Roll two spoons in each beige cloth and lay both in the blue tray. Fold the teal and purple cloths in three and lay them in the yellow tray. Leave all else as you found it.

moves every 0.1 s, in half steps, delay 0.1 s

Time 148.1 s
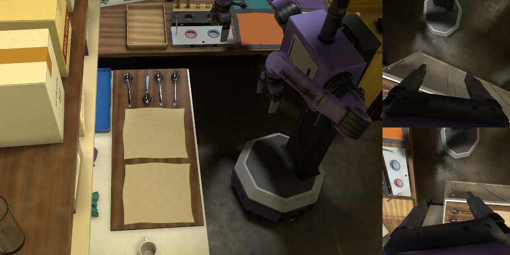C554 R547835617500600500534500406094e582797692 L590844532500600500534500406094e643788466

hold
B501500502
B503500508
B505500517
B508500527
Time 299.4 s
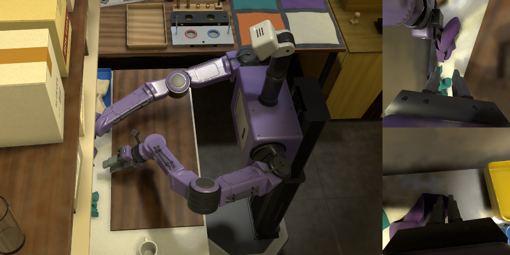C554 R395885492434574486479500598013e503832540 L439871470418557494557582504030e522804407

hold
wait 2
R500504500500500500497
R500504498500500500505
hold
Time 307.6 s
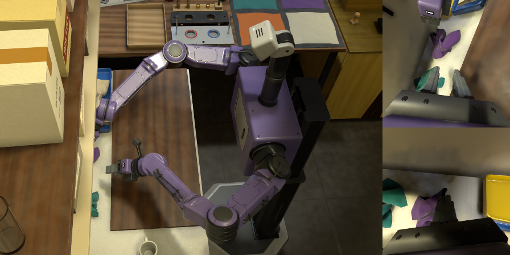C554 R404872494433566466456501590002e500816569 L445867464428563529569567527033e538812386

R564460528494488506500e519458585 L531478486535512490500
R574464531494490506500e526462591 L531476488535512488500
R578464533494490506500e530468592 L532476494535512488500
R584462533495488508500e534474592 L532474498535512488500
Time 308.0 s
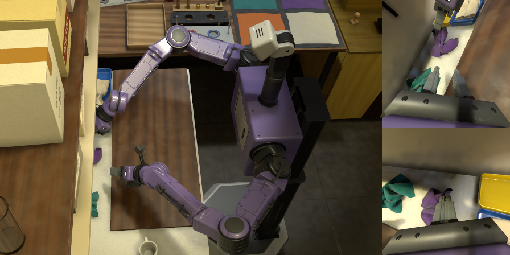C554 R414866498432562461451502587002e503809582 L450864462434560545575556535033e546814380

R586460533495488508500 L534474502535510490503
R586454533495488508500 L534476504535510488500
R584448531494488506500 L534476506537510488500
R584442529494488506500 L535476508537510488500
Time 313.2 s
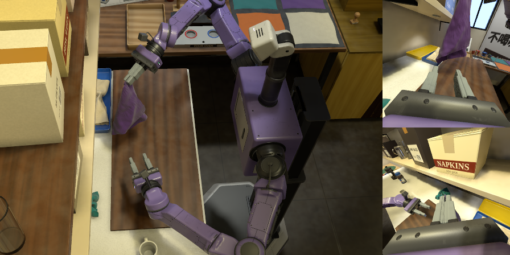C554 R459799512439537430425500566002e535797620 L468852469463514592593500537039e559835374

hold
hold
hold
hold
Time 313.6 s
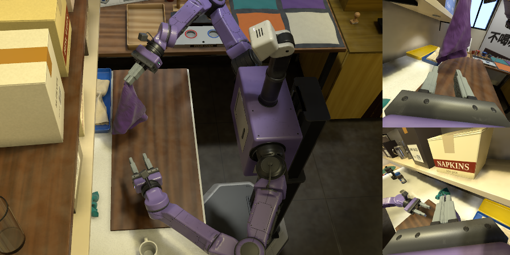C554 R459799512439537430425500566002e535797620 L468852469463514592593500537039e559835374

hold
hold
hold
hold
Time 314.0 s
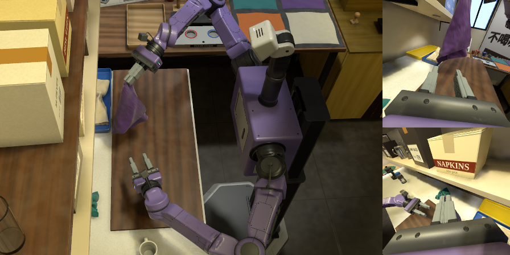C554 R459799512439537430425500566002e535797620 L468852469463514592593500537039e559835374

hold
hold
hold
hold
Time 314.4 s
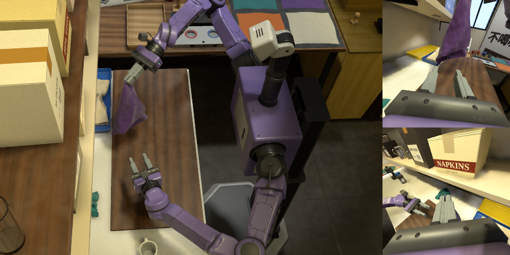C554 R459799512439537430425500566002e535797620 L468852469463514592593500537039e559835374

hold
hold
hold
hold
hold
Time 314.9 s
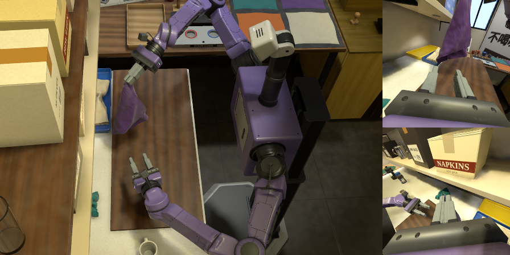C554 R459799512439537430425500566002e535797620 L468852469463514592593500537039e559835374

hold
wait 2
Le502516502
Le506526502
Le508540503
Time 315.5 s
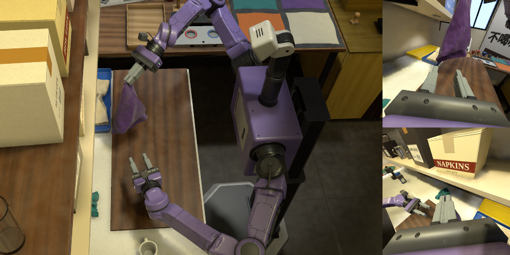C554 R459799512439537430425500566002e535796620 L468852469463514592593500537039e559837374

Le508544505
Le506546508
L500500500e507548510
Le507550512
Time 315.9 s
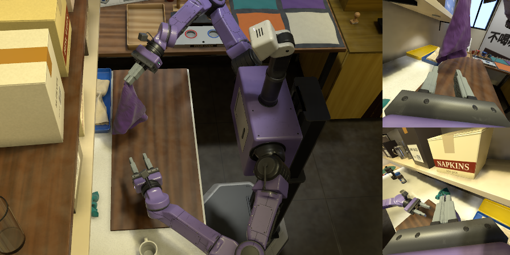C554 R459799512439537430425500566002e535796620 L468852469463514592593500537039e560843375

Le507554514
R500500500500504500500 L502500502500496500500e509548513
R500500502500516500500 L504500506500490500500e516534507
R498500504500528500500 L507500510500484500500e520514499
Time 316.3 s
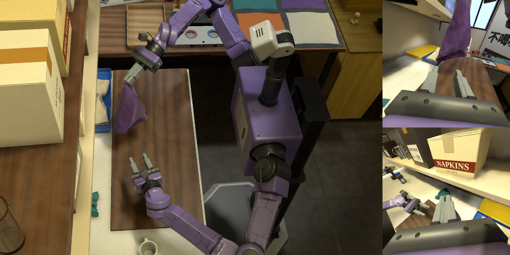C554 R459800512438538431426500567002e536796620 L468852469462514591592500538039e561851376

R498498506500536500500 L511498513500480500500e522498493
R498498508500540500500 L513498519500478500500
R497498510500540500500 L515498523500478500500
R495500512500542500500 L518498527502478502500
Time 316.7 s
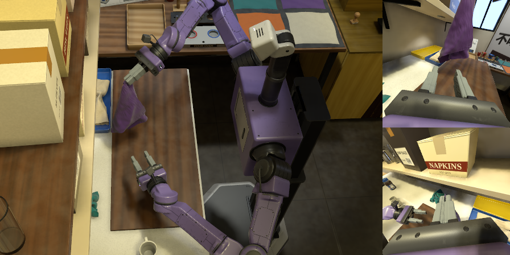C554 R459800513426538445440500580002e537790618 L470852472452514587587500549039e564850375

R493498514500542500500 L520498533502478502500
R495498514500540500500 L520498531502478502500
R497498512500534502500e498470474 L518496529500482500500
R497498512500528502500 L518496527502488500500
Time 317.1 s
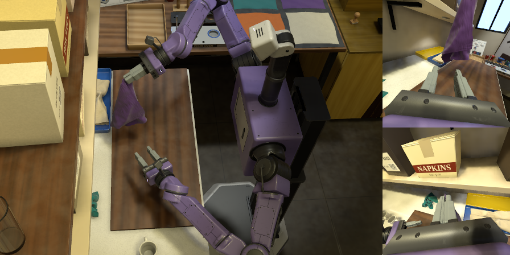C554 R458799515416538461458500591002e537784613 L473852477442514580581501558039e564843373

R497498510500524502500 L516496525502490500500e496506502
R495500512500524500500 L516498531502488500500e499548512
R495500512500530500500 L516496535502484500500
R493500514500536500500 L514494537502478502500
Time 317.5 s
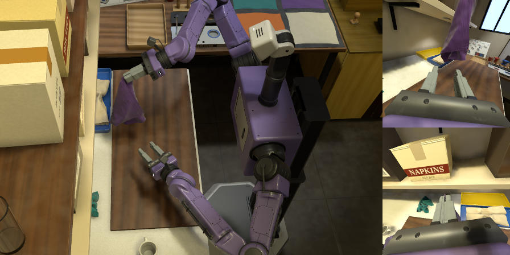C554 R457799517411537473471500596002e537781610 L476852482438513577578501563039e563846374

R493500516500540500500 L512494539502476502500e490588539
R493498516500540500500 L510494539502474502500e483580541
R493500518500540500500 L508494540502476502500e475564544
R493500518500542500500 L507494542502476502500e467558544
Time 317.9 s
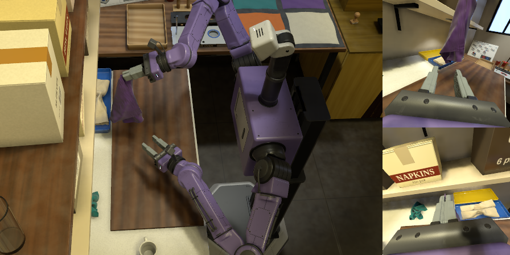C554 R456799519408537492491500600002e538774602 L477851488429512569570500572039e561859380

R493500518500542500500 L507494544502476502500e463554548
R495500516500542500500e498464434 L505496542500476502500e461554555
R495498514500542500500e488476439 L504496538500478502500e466556558
R495500512502540500500e484482437 L502498534500478502500e468554562
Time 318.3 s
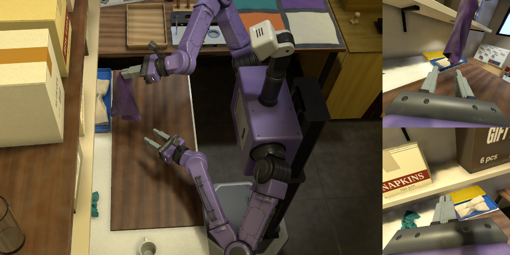C554 R455799522408537512513500599002e537768592 L478850494421511560560500580039e556868388

R495500510500540500500e488480433 L500498532500478502500
R497500508500540500500e497476426 L500498526500478502500
R498498506500542500500e501476422 L499498522502478500500
R500498504500534500500 L501498516502480500500
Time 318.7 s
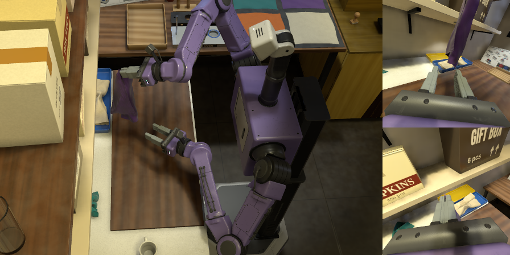C554 R454799524413538532534500594002e536765581 L478850499414511550550501586039e551875397

R500498502500524500500
R500500502
hold
hold
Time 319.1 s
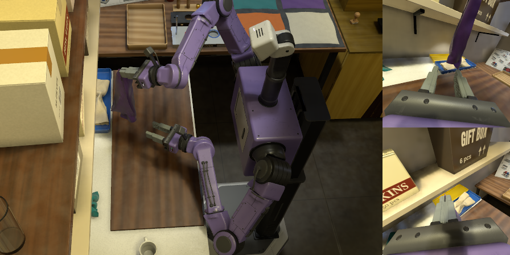C554 R454799524417538540544500590002e536764576 L478850500411510545545500589039e550878402

hold
hold
hold
hold
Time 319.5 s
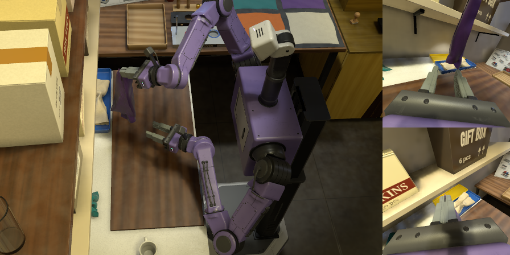C554 R454799524417538541544500590002e536764576 L478850500411510545545500589039e550878402

hold
hold
hold
hold
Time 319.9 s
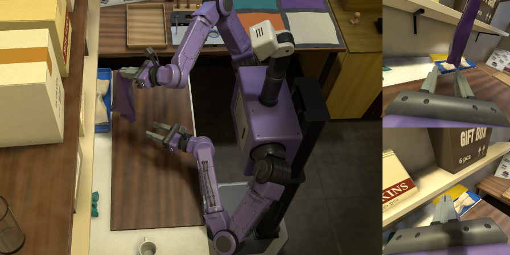C554 R454799524417538540544500590002e536764576 L478850500411510545545500589039e550878402

hold
hold
hold
hold
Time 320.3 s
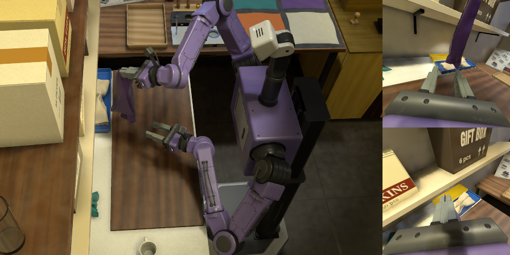C554 R454799524417538540544500590002e536764576 L478850500411510545545500589039e550878402

hold
hold
hold
hold
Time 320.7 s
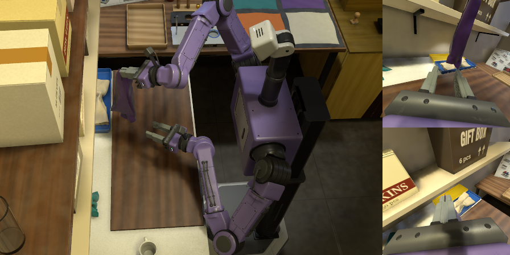C554 R454799524417538540544500590002e536764576 L478850500411510545545500589039e550878402

hold
hold
hold
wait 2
Le483476485
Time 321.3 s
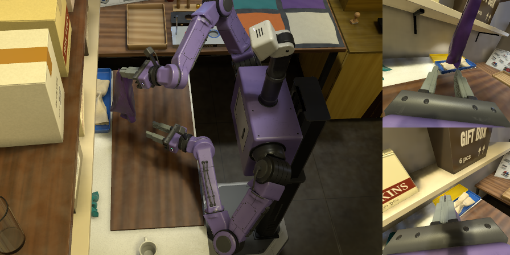C554 R454799524417538540544500590002e536764576 L478850500411510545545500589039e550878402

Le466450470
Le453426461
Le449414459
Le450408463
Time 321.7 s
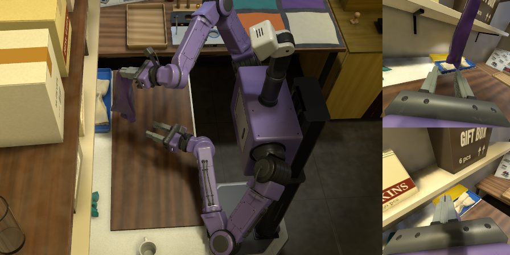C554 R454799524417538540544500590002e536763576 L478850500411510545545500589039e544869397

Le452404469
Le454404475
Le459404481
Le461404486
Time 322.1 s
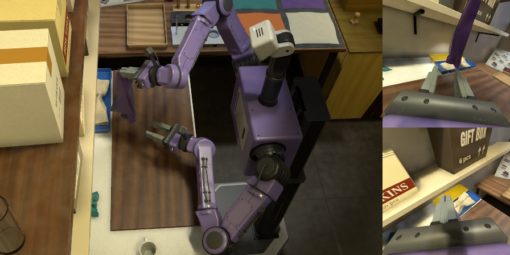C554 R454799524417538541544500590002e536764576 L478850500411510545545500589039e537855393

Le465404490
Le468402494
Le470400500
Le472400506
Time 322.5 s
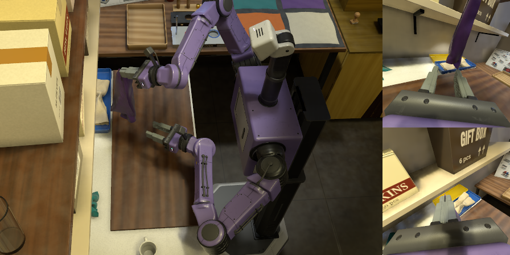C554 R454799524417538541544500590002e536764576 L478850500411510545545500589039e532840391

Le478414507
hold
hold
hold
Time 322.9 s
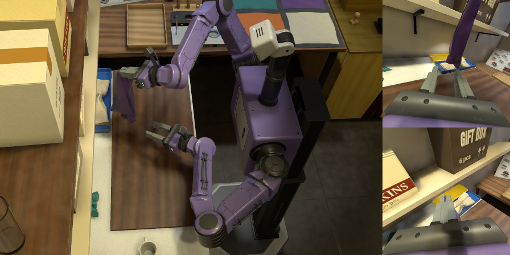C554 R454799524417538540544500590002e536763576 L478850500411510545545500589039e529829392

hold
hold
L494502506498500500516
L489502515500500500528
L478502525
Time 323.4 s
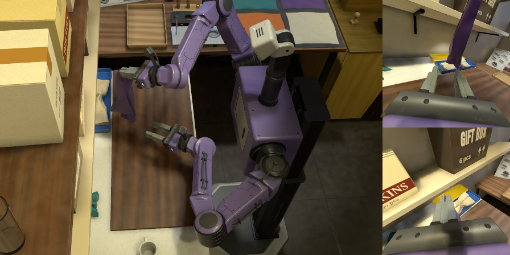C554 R454799524417538540544500590002e536763576 L478850500411510545545500589060e528829393

L466502536500500500500
L457502545
L447502549
L441502550
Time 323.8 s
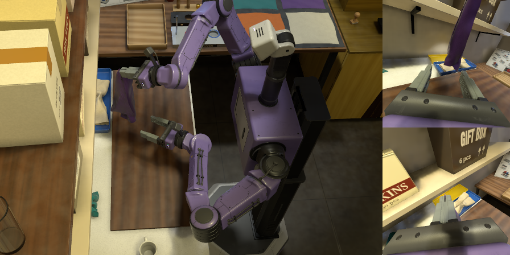C554 R454799524417538541544500590002e536763575 L473850506411510545545500589067e523829399

L439502550
L441500544
L446500539
L456500531
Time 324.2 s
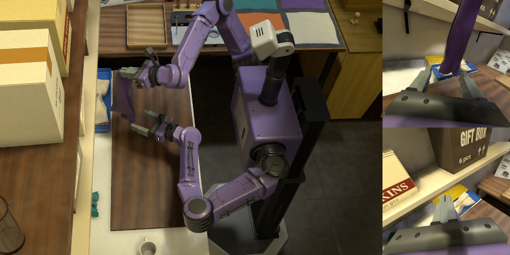C554 R454799524417538541544500590002e536763575 L463851513411510545545500589067e519830407

L465500522
L479500513
hold
hold
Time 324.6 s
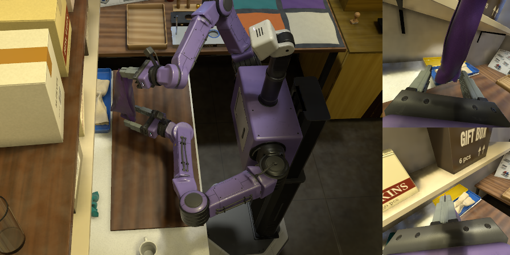C554 R454799524417538540544500590002e536763576 L458851517411510545545500589067e517830410

hold
hold
L500500500500500500496
hold
L500500500500500500496
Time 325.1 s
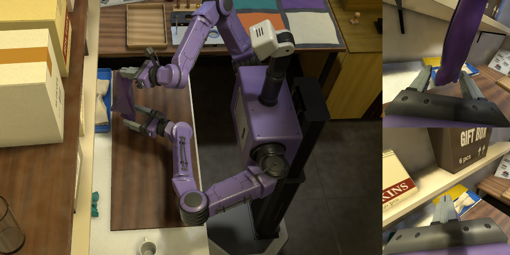C554 R454799524417538540544500590002e536763576 L458851517411510545545500589063e517830410

hold
L500500500500500500496
hold
L500500500500500500496
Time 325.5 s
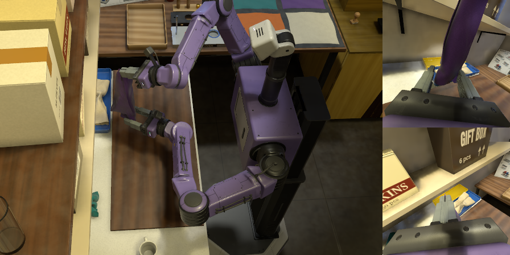C554 R454799524417538540544500590002e536763576 L458851517411510545545500589055e517830410

hold
L500500500500500500496
hold
L500500500500500500496
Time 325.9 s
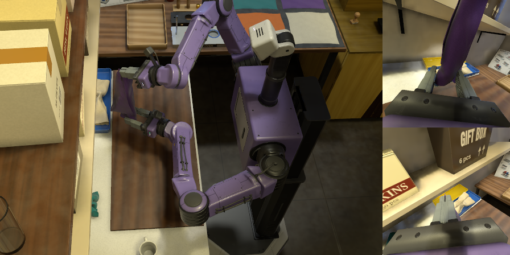C554 R454799524417538540544500590002e536763576 L458851517411510545545500589047e517830410

hold
L500498500500500500496
hold
L500498500500500500496
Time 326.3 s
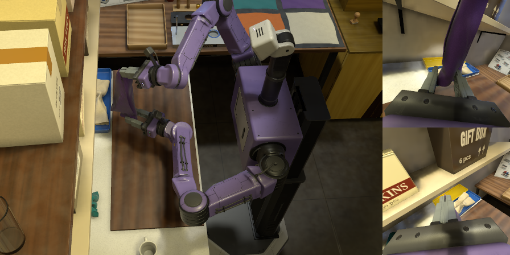C554 R454799524417538540544500590002e536763576 L458851517411510545545500589039e517830410

hold
L500500500500500500496
hold
L500500500500500500496
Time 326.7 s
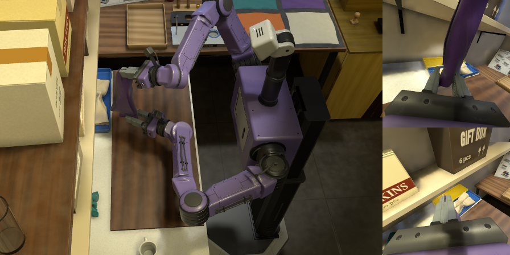C554 R454799524417538540544500590002e536763576 L458851517411510545546500589031e517830410

hold
L502500500500500500496
hold
L500500500500500500496
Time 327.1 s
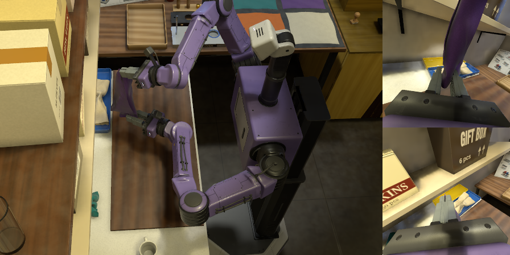C554 R454799524417538540544500590002e536763576 L458851517411510545546500589023e517830410

L500500500
L500500500500500500496
hold
L500500500500500500496
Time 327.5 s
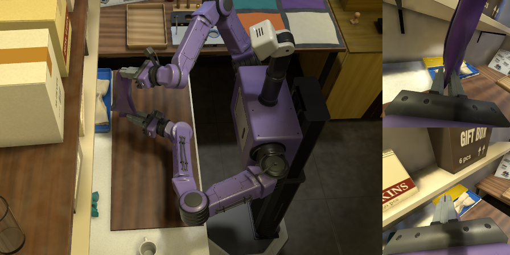C554 R454799524417538540544500590002e536763576 L458851517411510545545500589015e517830410

hold
L500500500500500500497
hold
L500500500500500500497
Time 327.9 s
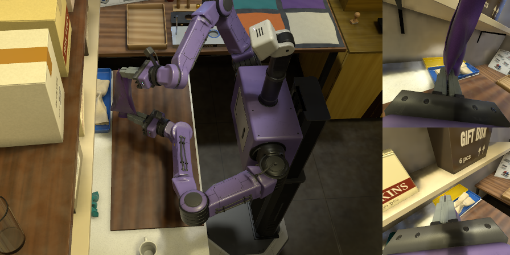C554 R454799524417538540544500590002e536763576 L458851517411510545546500589007e517830410

hold
hold
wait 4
R500500504502488498500 L502498494488504501500
R500502508502478494500 L501498490478506499500
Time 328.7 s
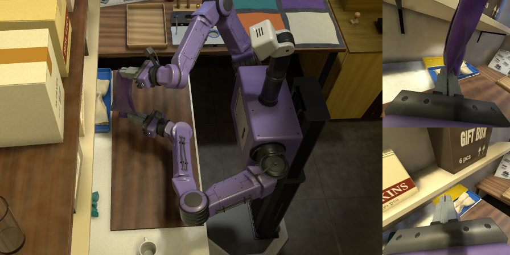C554 R454799524416538540543500590002e536763576 L458851517412511545546501589006e517830410

R501504514501468490500 L503498484468510498500
R501506518501464488500 L503496482466512498500
R499508522499462488500 L503496476464512498500
R499510522499462488500 L502494470464512498500
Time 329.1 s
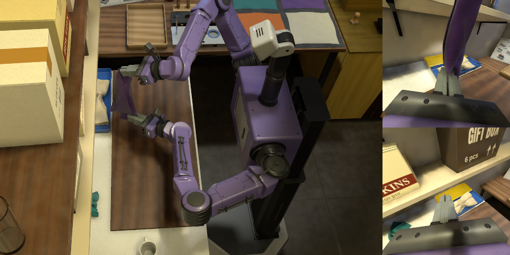C554 R454800526413542525526497596002e536767588 L458850514414519548551516585006e519823407

R499512524499464490500 L504492466464512498500
R500516526501464490500e500558590 L504488462462512498500
R502518528501464490500e501564588 L504486460462512498500
R502522530501462488500 L504482460462512498500
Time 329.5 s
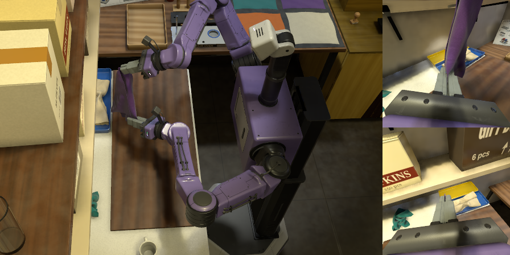C554 R454802530412547508507496600002e536775602 L458849508417529548556531577006e523814402

R502526530501462488500 L504480460464512498500
R500528530501462488500 L504478460464512498500
R502532528501462488500 L501474458464512498500
R502534526499464488500 L502472460464512498500
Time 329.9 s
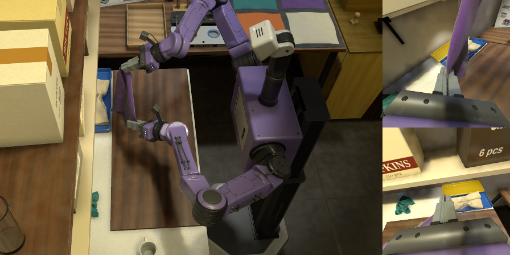C554 R454807534416553491487496599002e537786614 L459846502421539547561545565006e528805399

R503538524499464488500 L502468460462512498500
R501538522499464490500 L502466464462512498500
R503540520501462490500 L502466466462512498500
R503540518501462490500 L502466468464510496500
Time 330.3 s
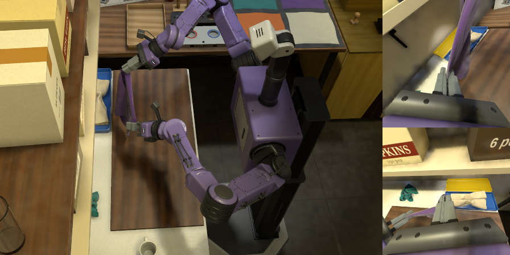C554 R454813538423558475467497594002e540796622 L459841496424549543565557551006e534795398

R503542516501462490500 L502466472464512498500
R503540514501464490500 L502466474464510498500
R503540512501470490500 L501466478462512498500
R503538510502476492500 L501468480462510496500
